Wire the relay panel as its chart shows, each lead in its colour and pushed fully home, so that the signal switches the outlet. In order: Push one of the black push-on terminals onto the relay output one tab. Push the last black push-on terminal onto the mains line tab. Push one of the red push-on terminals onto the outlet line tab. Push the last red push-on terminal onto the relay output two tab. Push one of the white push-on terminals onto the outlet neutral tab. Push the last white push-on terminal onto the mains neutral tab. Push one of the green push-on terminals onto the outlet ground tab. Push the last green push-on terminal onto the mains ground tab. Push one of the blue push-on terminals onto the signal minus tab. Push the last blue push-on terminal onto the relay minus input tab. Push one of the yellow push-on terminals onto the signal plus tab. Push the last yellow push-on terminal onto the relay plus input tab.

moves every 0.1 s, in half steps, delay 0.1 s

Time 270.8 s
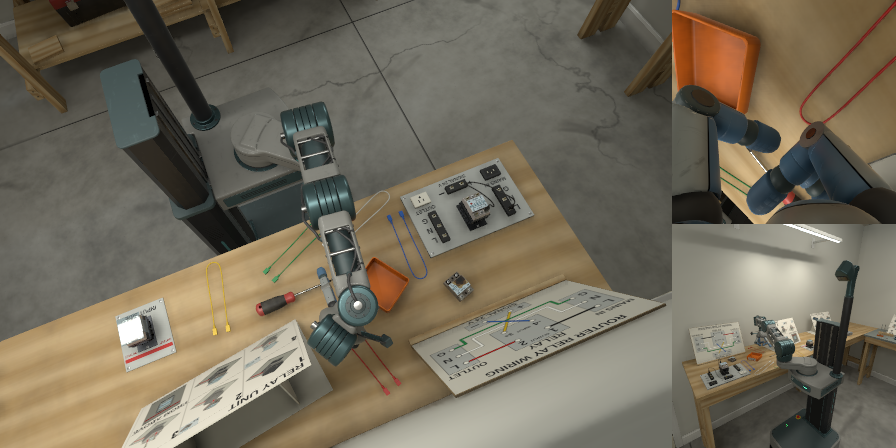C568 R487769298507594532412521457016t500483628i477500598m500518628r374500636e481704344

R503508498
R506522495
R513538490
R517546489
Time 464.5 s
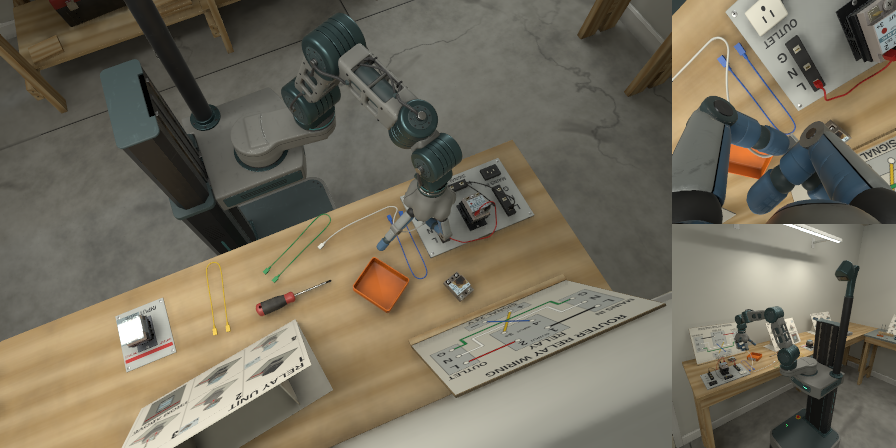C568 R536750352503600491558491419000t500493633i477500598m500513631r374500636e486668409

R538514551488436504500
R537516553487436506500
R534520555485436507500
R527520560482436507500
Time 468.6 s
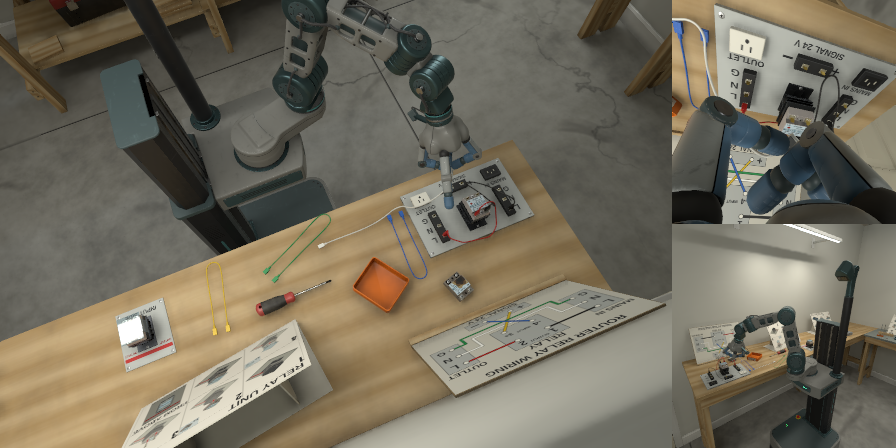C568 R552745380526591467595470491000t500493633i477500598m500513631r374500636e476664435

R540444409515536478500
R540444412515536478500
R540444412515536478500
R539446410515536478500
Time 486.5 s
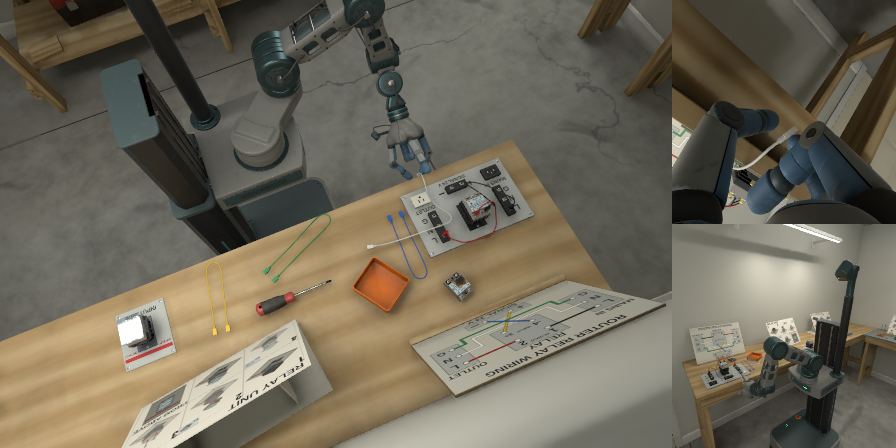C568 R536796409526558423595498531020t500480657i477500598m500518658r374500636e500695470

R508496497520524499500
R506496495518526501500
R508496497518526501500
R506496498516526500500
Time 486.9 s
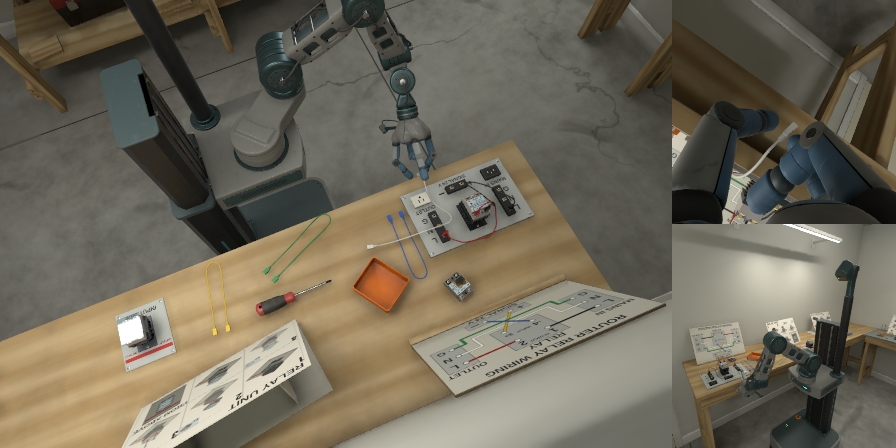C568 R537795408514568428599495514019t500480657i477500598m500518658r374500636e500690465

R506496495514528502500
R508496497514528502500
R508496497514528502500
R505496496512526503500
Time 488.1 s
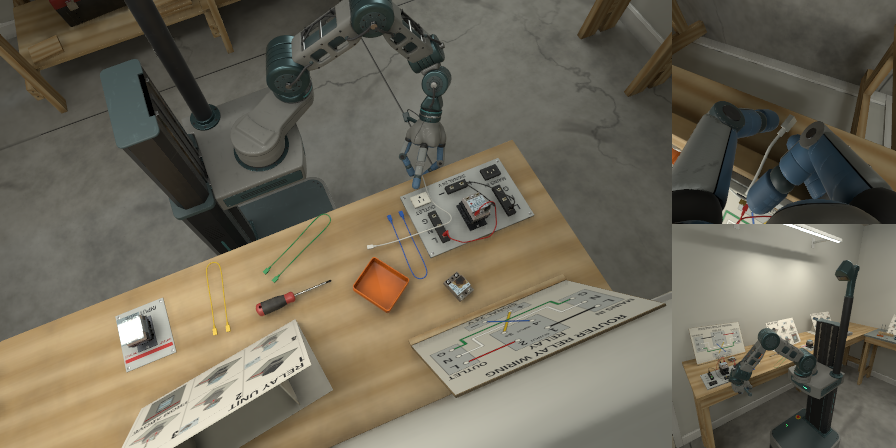C568 R539794408487580442597498476019t500480657i477500598m500518658r374500636e506689456

R496502501507478492500
R496500498508474491500
R496500498508472491500
R496500498507470489500
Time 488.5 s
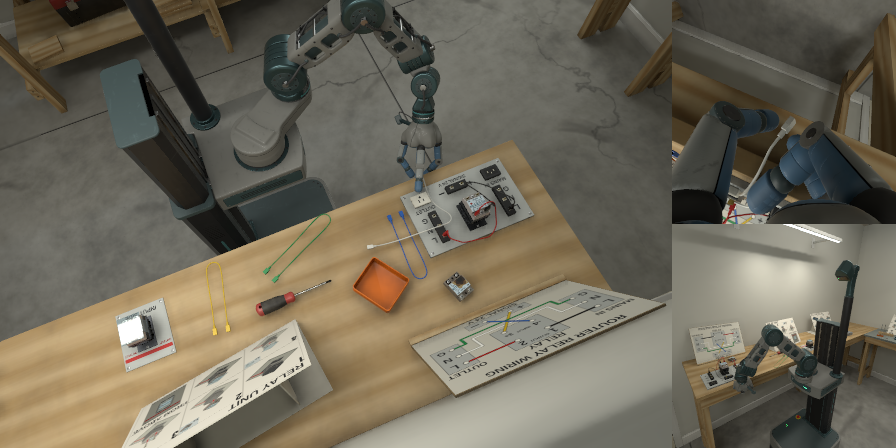C568 R539794407499583445599494490019t500480657i477500598m500518658r374500636e500684454

R496502498507470489500
R494502499504470489500
R496502498503472488500
R496502501503472488500
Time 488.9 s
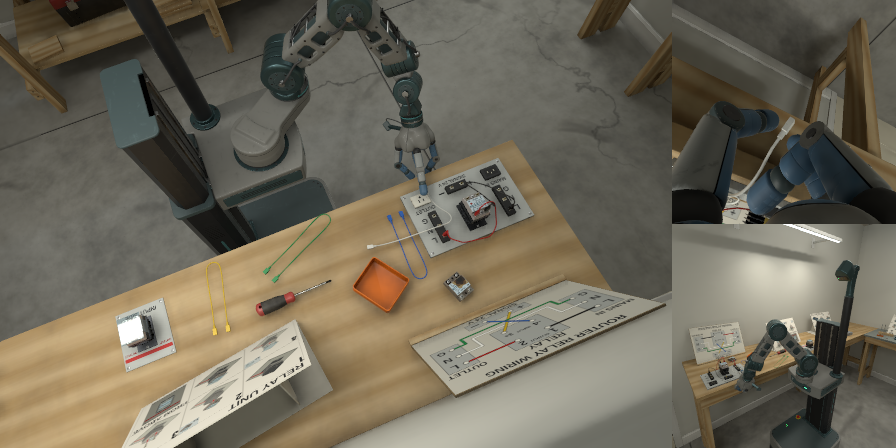C568 R538795407517585450598487511019t500480657i477500598m500518658r374500636e494678451

R496500498501470489500e474488483
R496502498498470488500
R494502499497472487500
R494502499497474487500
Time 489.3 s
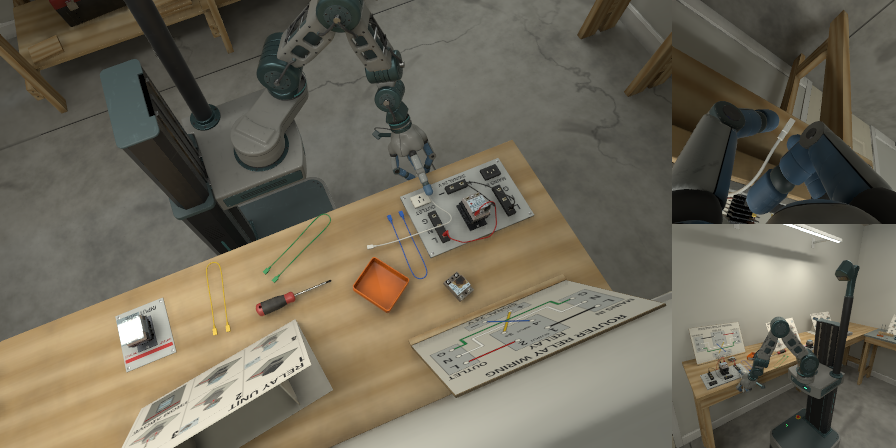C568 R538795407535583456592479532019t500480657i477500598m500518658r374500636e489676448

R496502498497476487500e484500477
R498502497498482491500
R497500500498488494500e488504489
hold
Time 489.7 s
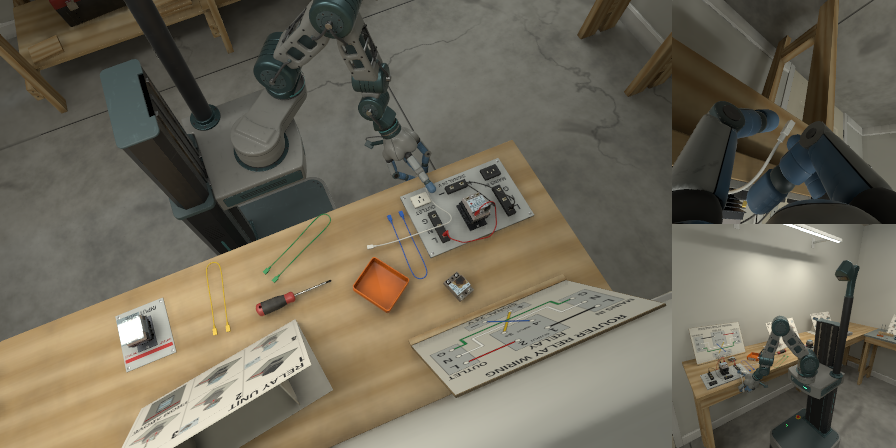C568 R538795407548578461583472548019t500480657i477500598m500518658r374500636e487676443

hold
hold
hold
hold
Re492504503
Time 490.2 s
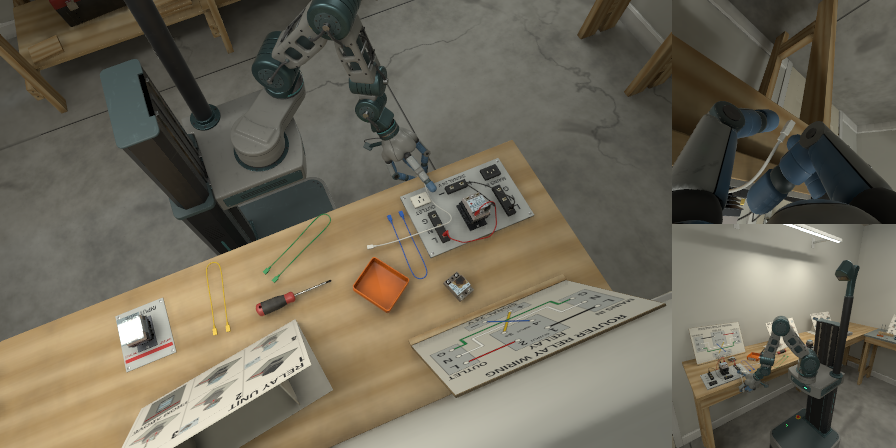C568 R538795407550578462582471550019t500480657i477500598m500518658r374500636e486676443

hold
R498498501
hold
hold
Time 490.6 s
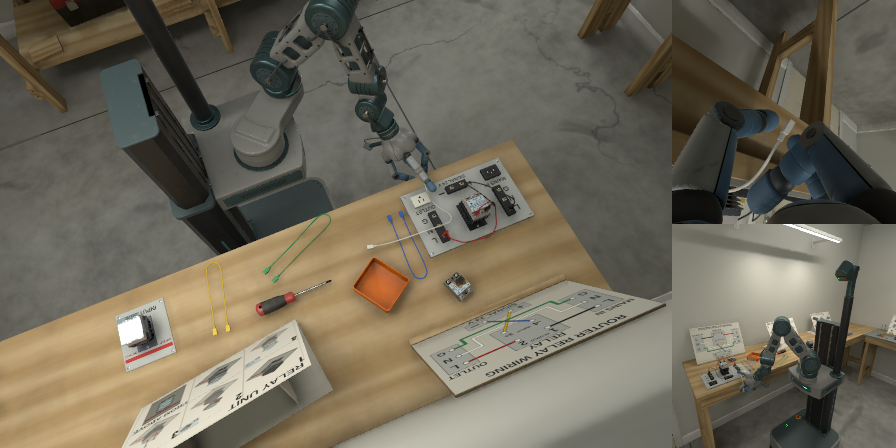C568 R538795407550578462582471550019t500480657i477500598m500518658r374500636e485676443

hold
R498500501
hold
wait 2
Rt500511500m500486494
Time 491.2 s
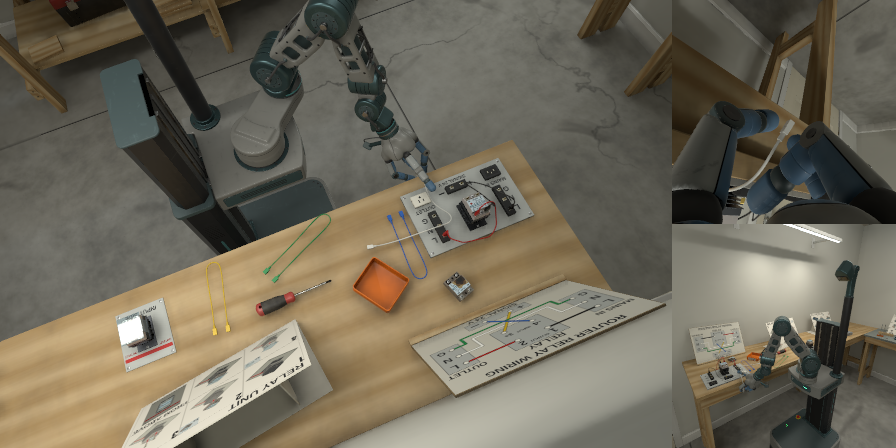C568 R537795408550578462582471550019t500480657i477500598m500518658r374500636e485676443

hold
Rt500511499m500487494
Rt500506498m500488493
Rt500509496m500486491
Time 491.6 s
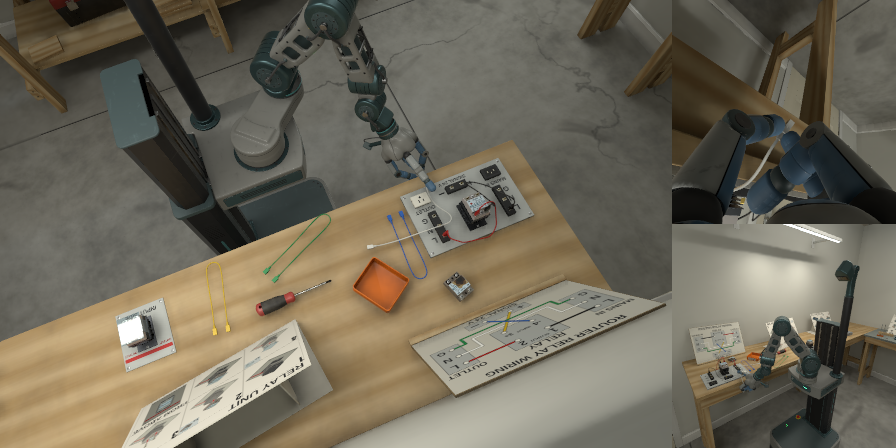C568 R537795408550578462582471550001t500488658i477500598m500509654r374500636e485676443

Rt500512494
Rt500516492
Rt500519490
Rt500521488
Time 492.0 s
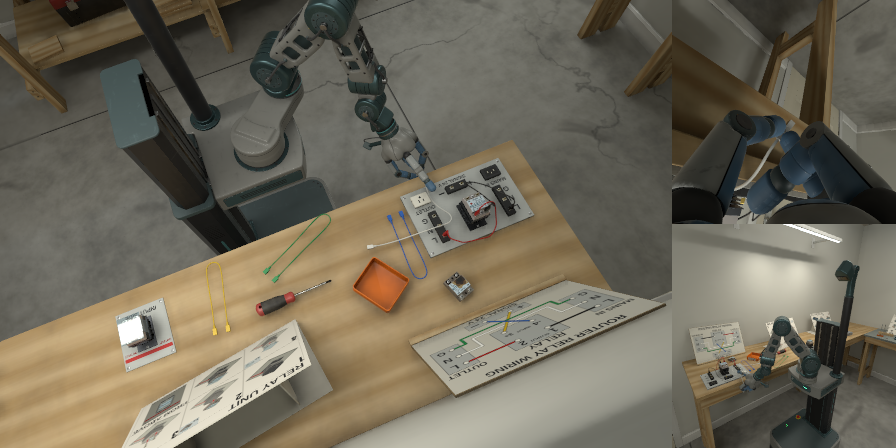C568 R537795408550578462582471550000t500490658i477500598m500508654r374500636e485676443

Rt500521487
hold
hold
hold
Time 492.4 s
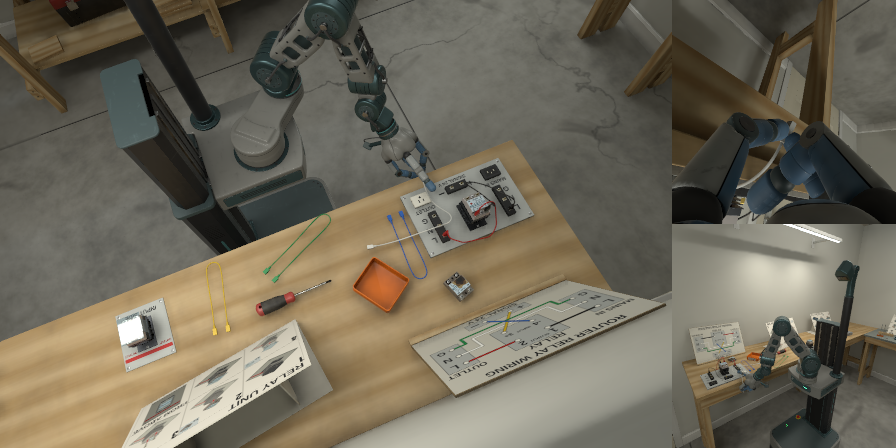C568 R537795408550578462582471550000t500494656i477500598m500513656r374500636e485676443

R498494504
R497486505500498500500e473494511
R498472507498494501500e456486515
R497458505495490504500e451478516
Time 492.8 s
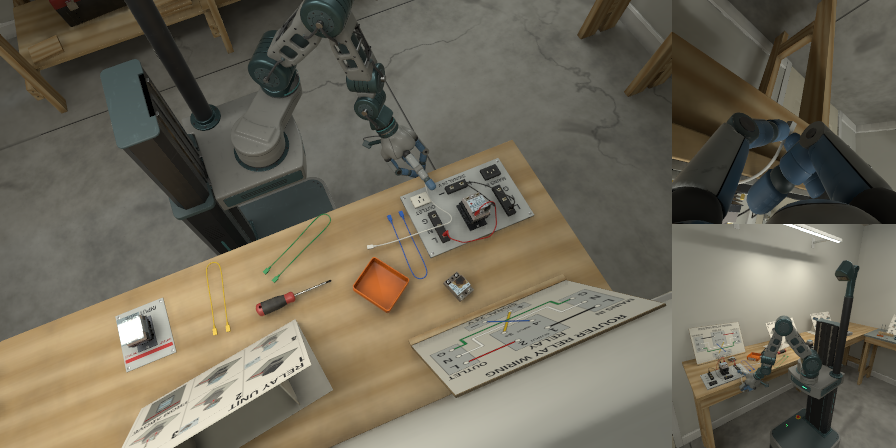C568 R537793408551578462581471550000t500494656i477500598m500513656r374500636e482676444

R500446500489478509500e439470513
R501438494483466514500
R501430489480458516500
R503426485478454517500
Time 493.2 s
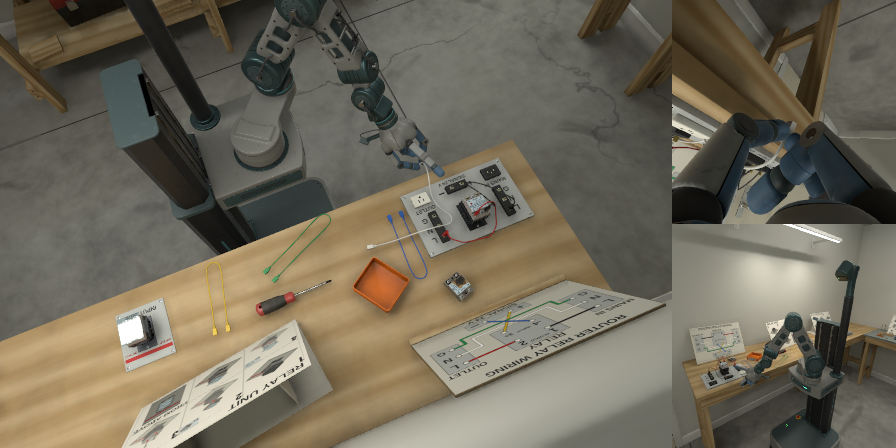C568 R537781408552578465572482567000t500494656i477500598m500513656r374500636e470670447

R501424479482456517500
R497420474486464514500
R494416467492474509500
R492412461498480507500
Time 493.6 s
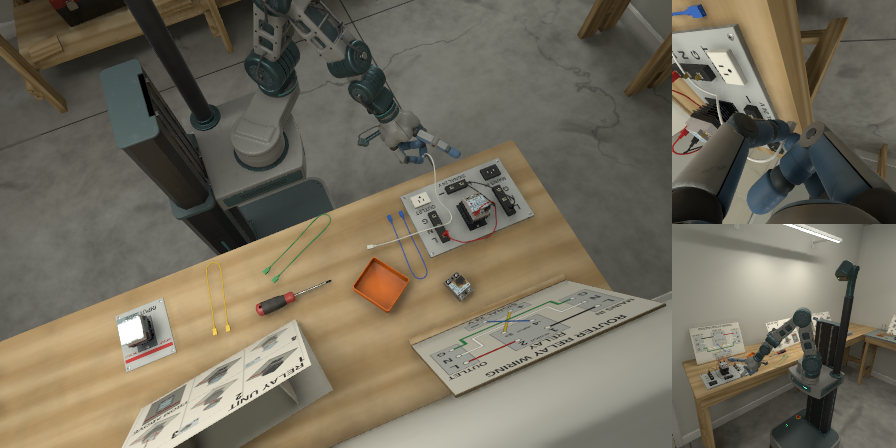C568 R537765404553579470551499586000t500495656i477500598m500513656r374500636e458664449

R489412457502484506500
R488412456504486505500
R488416459504488505500
R489422460502490503500
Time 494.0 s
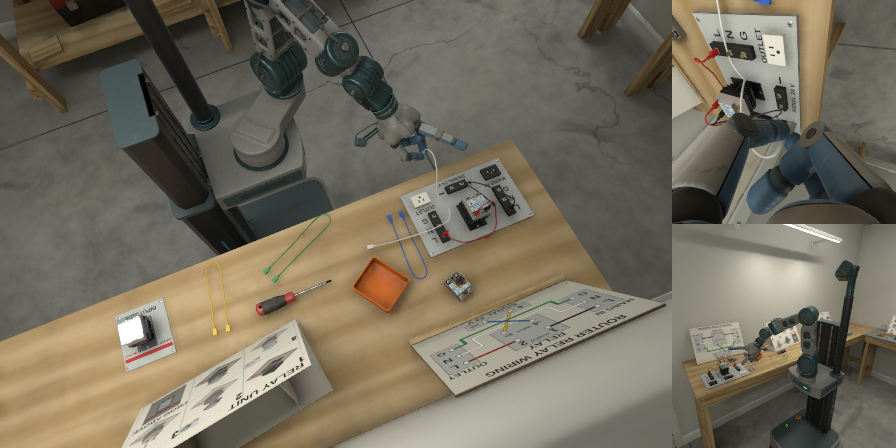C568 R534746396553582477540500592000t500495656i477500598m500513656r374500636e450662452

R492442471502492503500
R495464481
R500482490501498502500
hold
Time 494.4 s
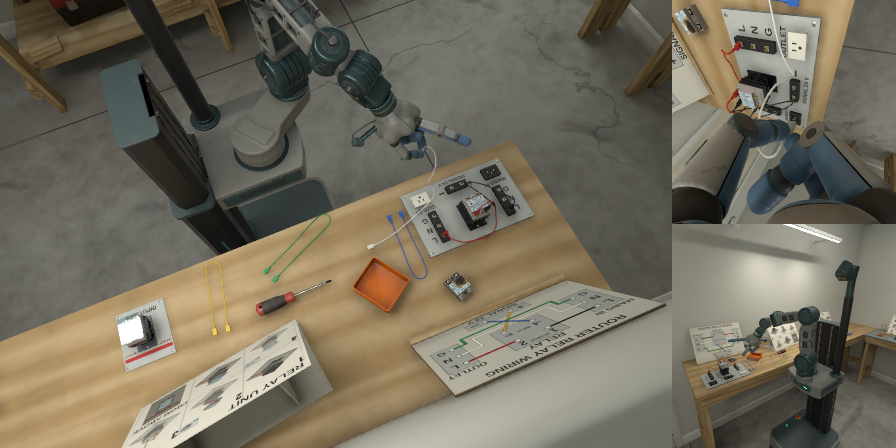C568 R532735391552583480535500594000t500495656i477500598m500513656r374500636e451661453

hold
hold
hold
hold
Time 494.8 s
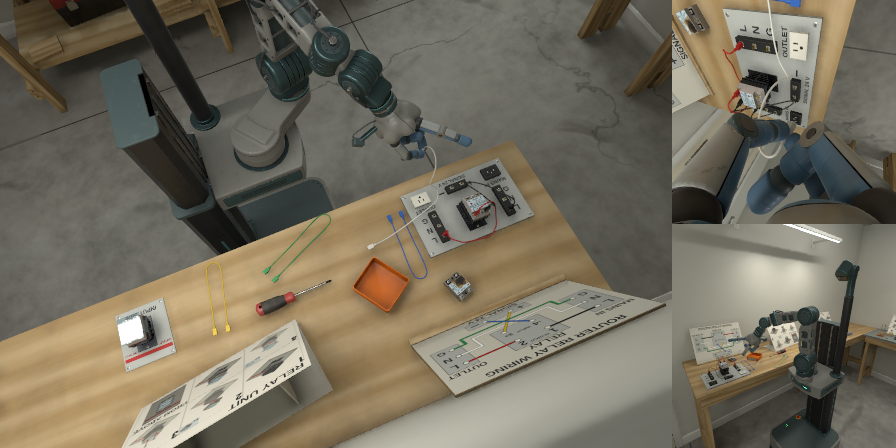C568 R532735390552583480535500594000t500495656i477500598m500513656r374500636e451661452

hold
hold
hold
hold
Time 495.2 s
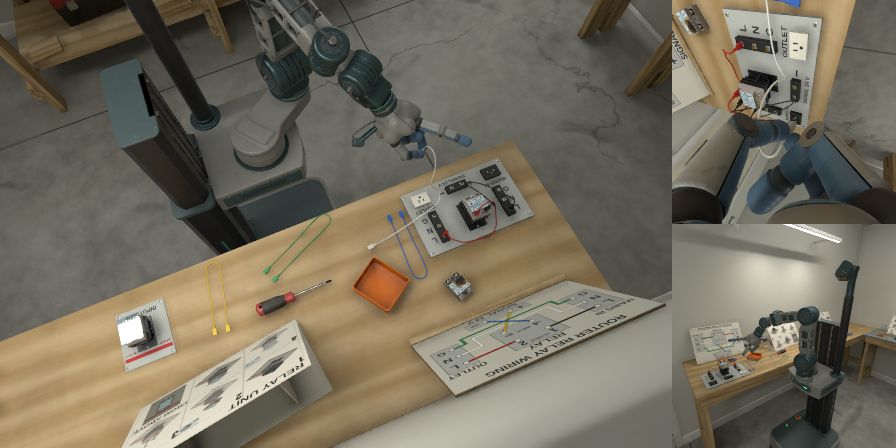C568 R532735390552583480535500594000t500495656i477500598m500513656r374500636e451661452

hold
R499500498
hold
hold
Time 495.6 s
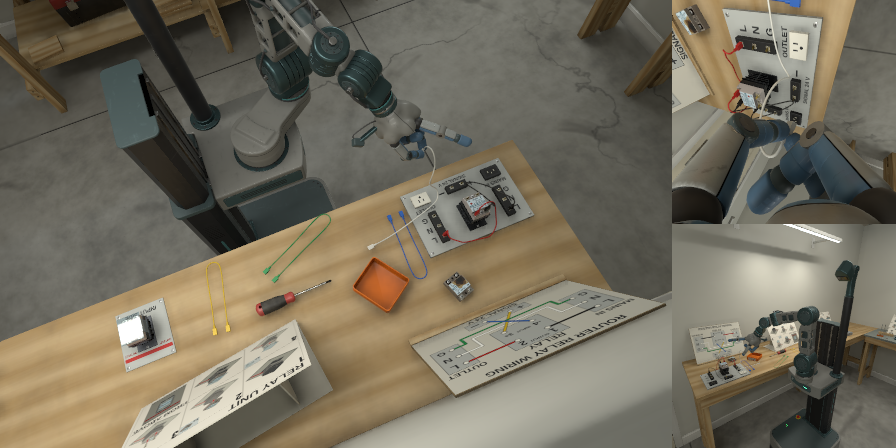C568 R532735390552583480535500594000t500495656i477500598m500513656r374500636e451661452

hold
hold
hold
hold
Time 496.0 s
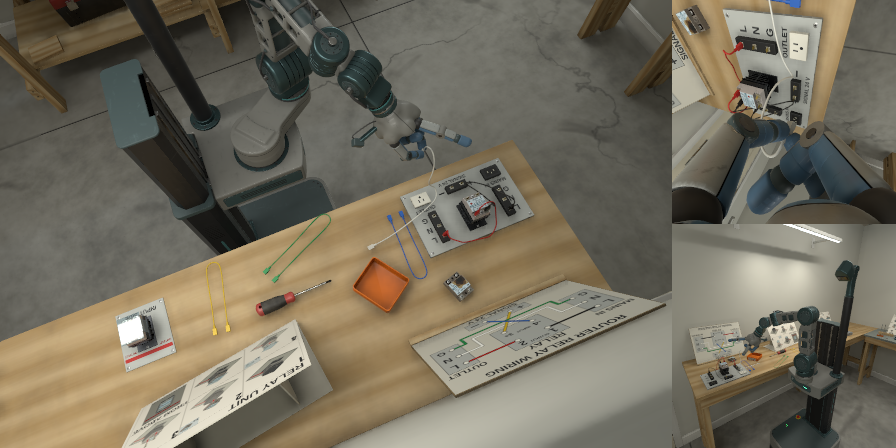C568 R532735390552583480535500594000t500495656i477500598m500513656r374500636e451661452

hold
hold
hold
hold
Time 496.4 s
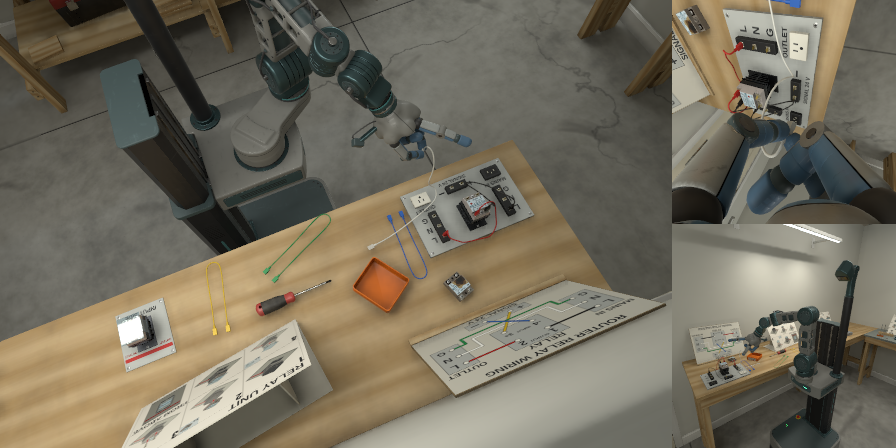C568 R532735390552583480535500594000t500495656i477500598m500513656r374500636e451661452

hold
hold
hold
hold
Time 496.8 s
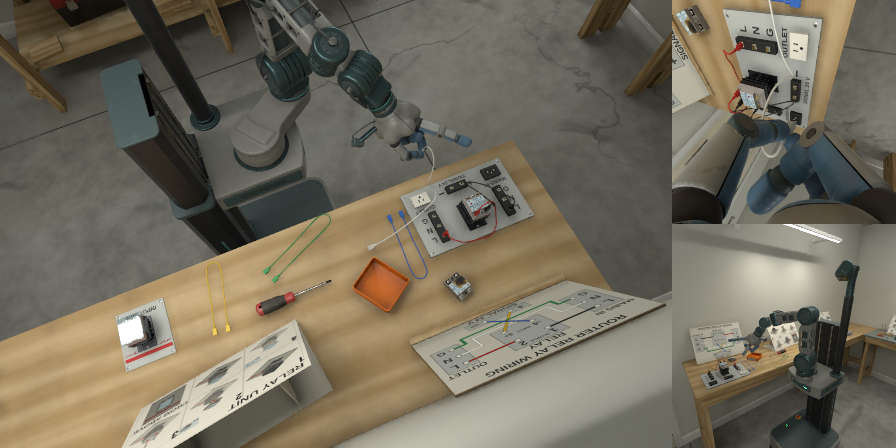C568 R532735390552583480535500594000t500495656i477500598m500513656r374500636e451661452

hold
hold
hold
hold
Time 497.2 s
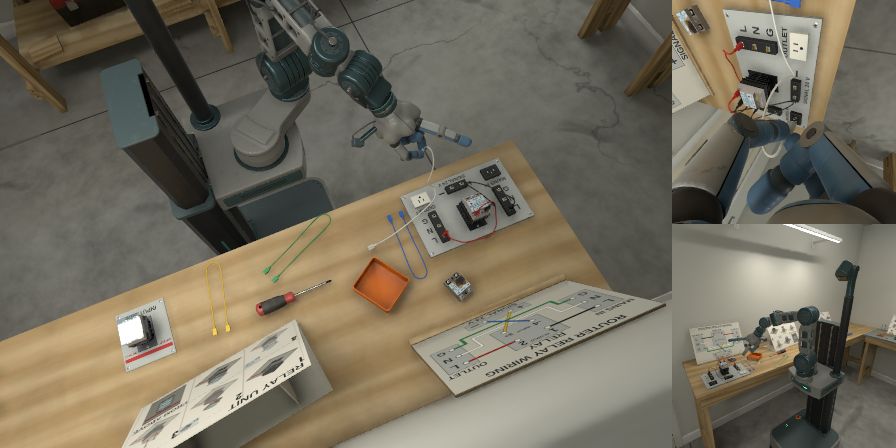C568 R532735390552583480535500594000t500495656i477500598m500513656r374500636e451661452

hold
hold
hold
hold
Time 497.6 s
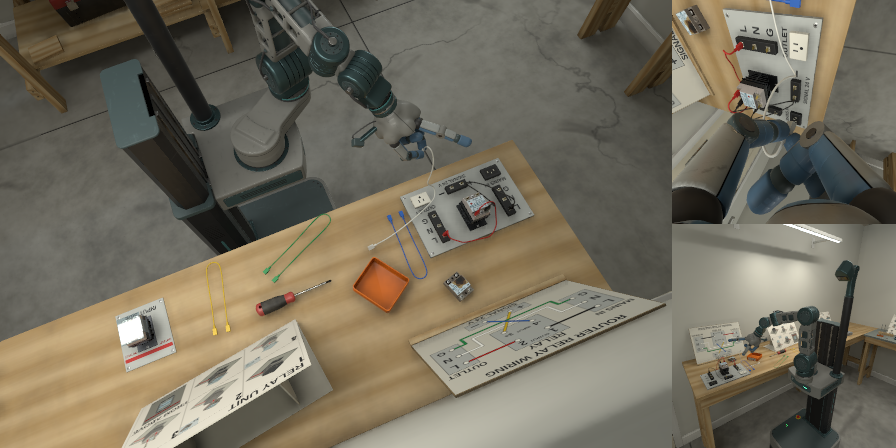C568 R532735390552583480535500594000t500495656i477500598m500513656r374500636e451661452

hold
hold
hold
hold
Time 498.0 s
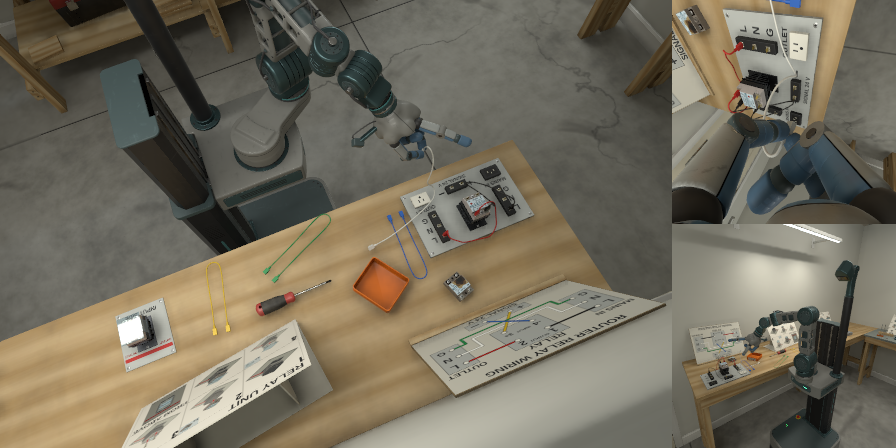C568 R532735390552583480535500594000t500495656i477500598m500513656r374500636e451661452

hold
hold
hold
hold
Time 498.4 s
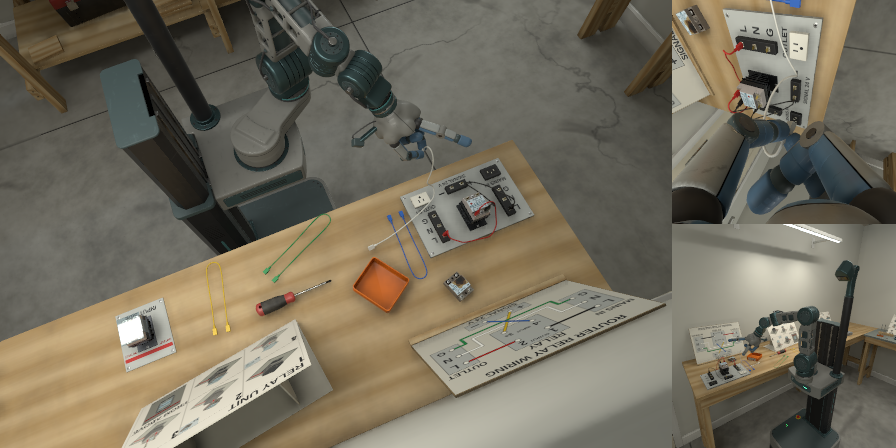C568 R532735390552583480535500594000t500495656i477500598m500513656r374500636e451661452

hold
hold
hold
hold
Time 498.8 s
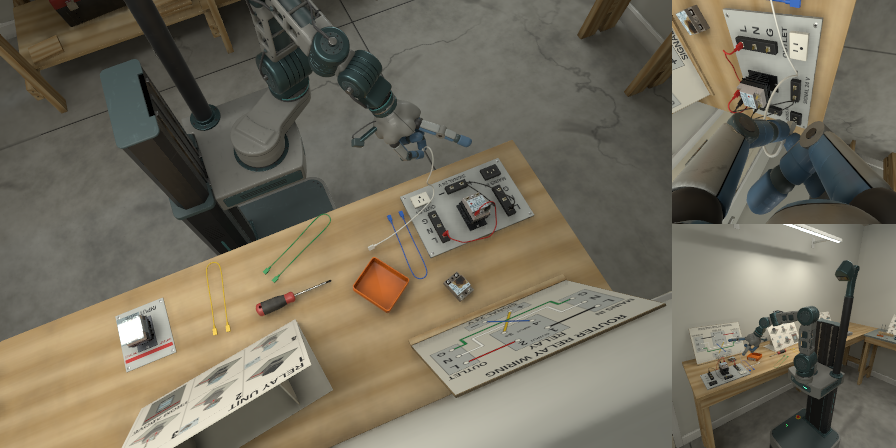C568 R532735390552583480535500594000t500495656i477500598m500513656r374500636e451661452

hold
hold
hold
hold
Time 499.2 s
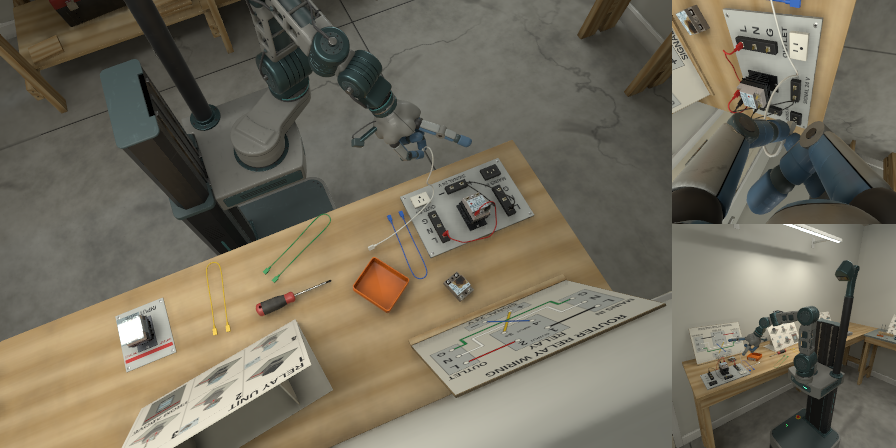C568 R532735390552583480535500594000t500495656i477500598m500513656r374500636e451661452

hold
hold
hold
hold
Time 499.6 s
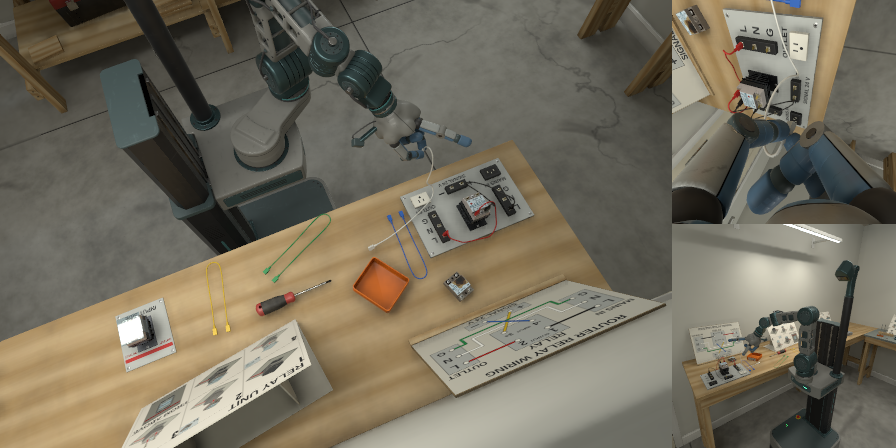C568 R532735390552583480535500594000t500495656i477500598m500513656r374500636e451661452

hold
hold
hold
hold
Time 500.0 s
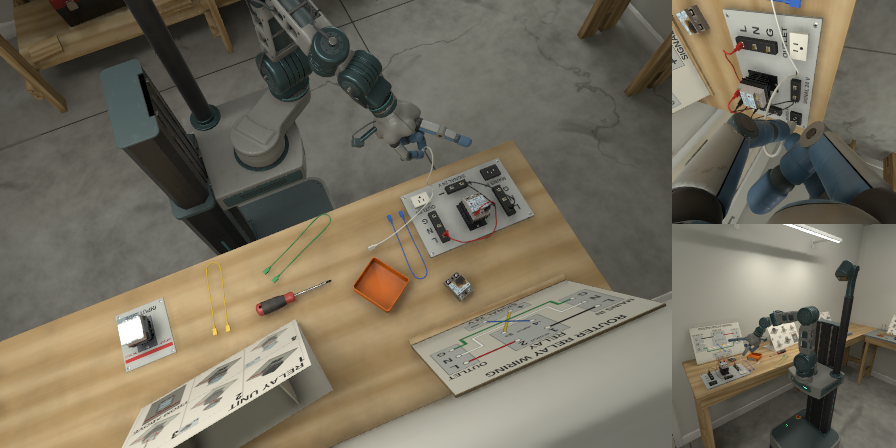C568 R532735390552583480535500594000t500495656i477500598m500513656r374500636e451661452

hold
hold
hold
hold
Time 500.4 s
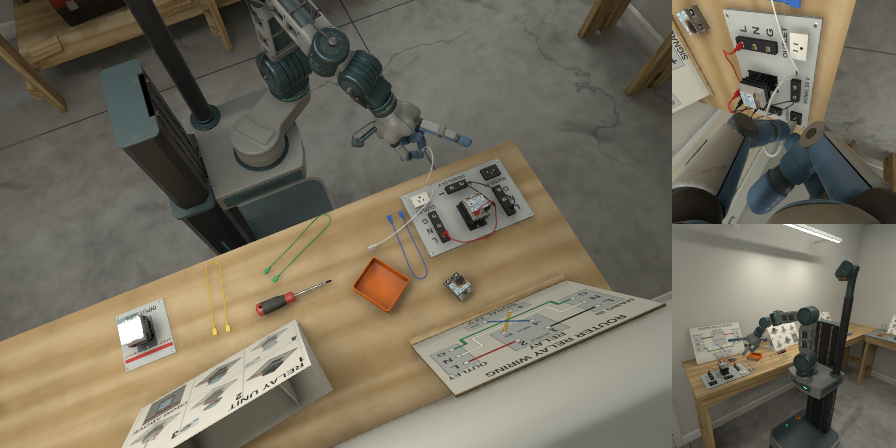C568 R532735390552583480535500594000t500495656i477500598m500513656r374500636e451661452

R501510494500494497500
R502524483501486494500
R502542468500478490500
R502556458498470488500
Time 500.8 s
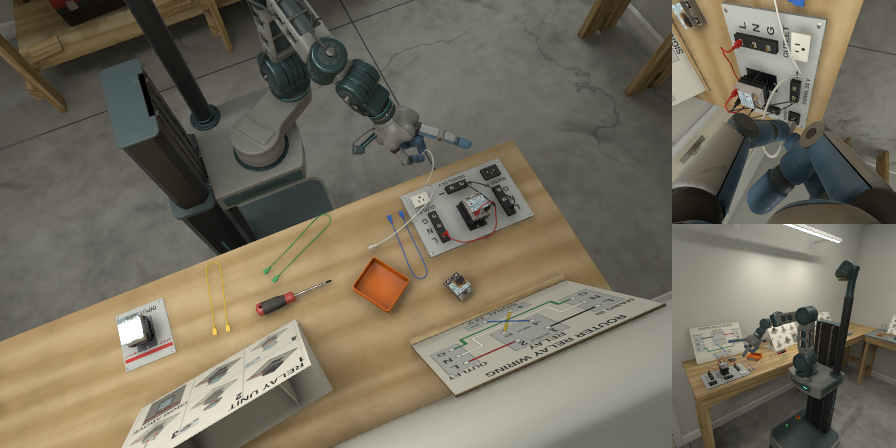C568 R533738388555582484529499596000t500495656i477500598m500513656r374500636e453661450

R504564451499464486500
R508562445502462483500
R515554442506464482500
R521546440510466487500
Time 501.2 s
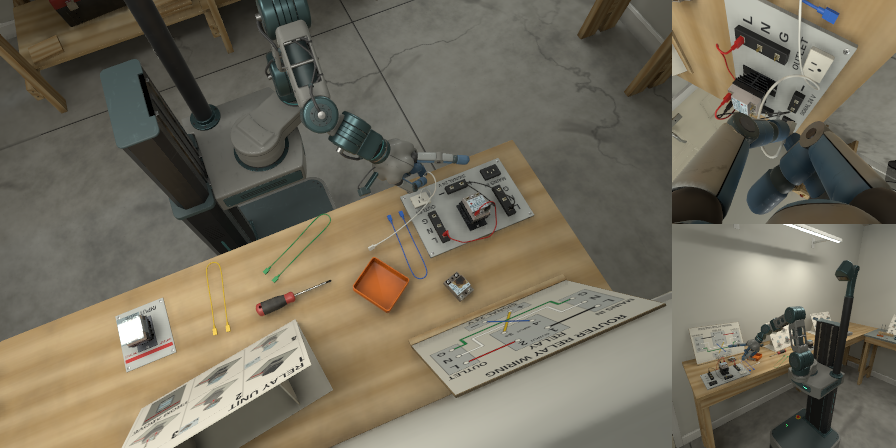C568 R534751378565576500503497600000t500495656i477500598m500514656r374500636e462664431

R527540440514466489500
R527536440516468488500
R526534443516472488500
R524534450513476487500
